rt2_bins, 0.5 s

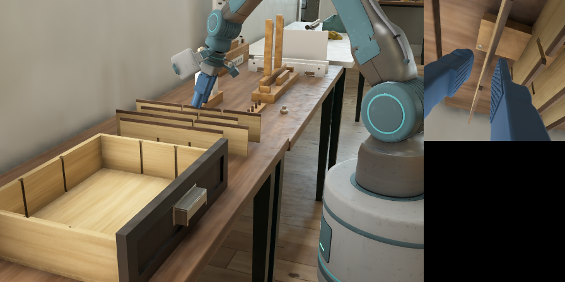R 530 -372 912, 32 -8 -94, 23 97 0, 26. Base. Camera 278 1040 1328, 14 -93 -35, -99 -15 0

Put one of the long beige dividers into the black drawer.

0 135 123 105 128 128 127 183 128 128 128
